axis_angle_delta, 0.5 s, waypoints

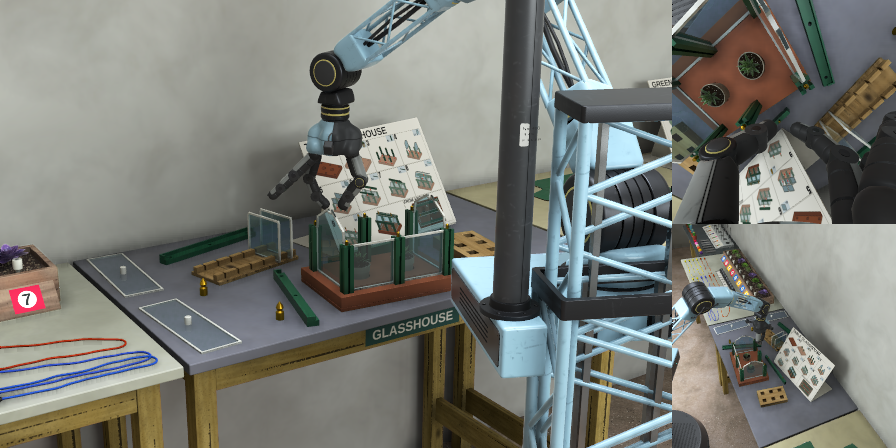R 663 365 171, 3 2 -100, 32 95 2, 17, tips 0 -21 176, 30 125 157, 0 19 178, -30 122 160. Base. Camera -1418 648 792, 94 -13 -31, -14 -99 -1

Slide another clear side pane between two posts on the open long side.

position: 7.0 7.8 -0.6; rotation: 0.00 0.01 1.00 32.9; gripper: 1.6; thumb: 0.0 0.0 0.0; index: 0.0 0.0 0.0; ring: 0.0 0.3 -0.3
